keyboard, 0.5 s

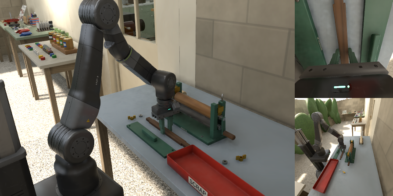R 46 604 1048, 0 100 0, -85 0 -53, 27. Base. Camera 619, -2 40 92, 100 6 0

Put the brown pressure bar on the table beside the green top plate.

> d1 f1 z17
